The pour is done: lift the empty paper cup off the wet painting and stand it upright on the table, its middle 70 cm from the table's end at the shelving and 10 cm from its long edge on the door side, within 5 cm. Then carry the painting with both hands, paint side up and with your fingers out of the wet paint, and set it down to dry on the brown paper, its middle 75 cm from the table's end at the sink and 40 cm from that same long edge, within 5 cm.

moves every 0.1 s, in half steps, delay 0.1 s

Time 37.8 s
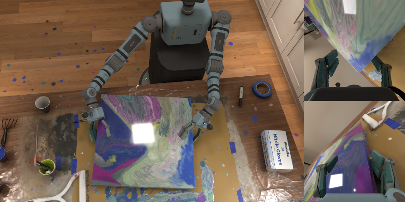C561 R453872401529539413423564503091e465854505 L564874400444555438571571498091e606848496

R504466500 L496466500
R504458504 L498458502
R504460504 L498460504
R504470502 L498470504
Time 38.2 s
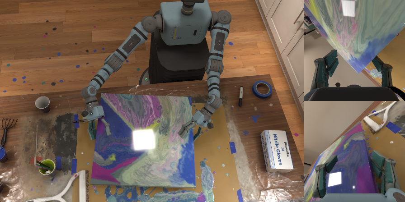C561 R453866401529539413423564503092e464853505 L564867400444555438571570498091e605846495

R504482502
L498490500
hold
hold
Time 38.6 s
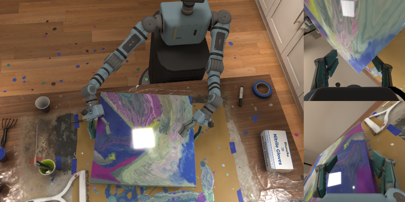C561 R453865401529539412423564503092e464852505 L564866400444555438571570498091e605845495

R510494498 L504494502
R518494493 L512494502
R530494487500496500500 L524496499500498500500
R539494480500494500500 L536496497500496502500
